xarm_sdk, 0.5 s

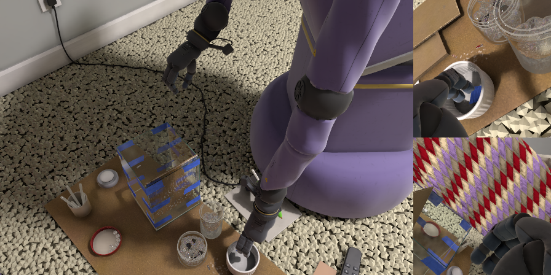R 518 46 342, 16 11 -98, 79 58 20, 22, tips 16 21 105, 26 59 106, 7 59 106. L 308 339 70, -29 -32 -90, -50 -75 43, 83, tips 17 31 90, 26 -113 92, 7 -113 92. Camera 457 747 942, -1 -65 -76, -100 2 0
right.set_servo_cartesian([518.0, 45.6, 341.6, 168.6, 0.1, 126.0])
right.set_gripper_position(226)
right.move_thumb(16.3, 21.3, 105.2)
right.move_index(26.3, 58.9, 106.3)
right.move_middle(7.2, 58.9, 106.3)
left.set_servo_cartesian([308.1, 338.8, 70.0, 154.6, 3.0, -35.3])
left.set_gripper_position(850)
left.move_thumb(16.9, 30.8, 90.4)
left.move_index(26.3, -112.9, 92.0)
left.move_middle(7.2, -112.9, 92.0)

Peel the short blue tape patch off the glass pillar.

right.set_servo_cartesian([517.9, 45.6, 341.7, 168.7, 0.2, 126.0])
right.move_thumb(16.2, 21.5, 105.3)
right.move_index(26.3, 59.0, 106.3)
right.move_middle(7.2, 59.0, 106.3)
left.set_servo_cartesian([301.7, 338.3, 71.7, 154.5, 3.0, -35.3])
left.move_thumb(17.2, 30.6, 90.3)
left.move_index(26.3, -113.2, 91.2)
left.move_middle(7.2, -112.6, 92.5)
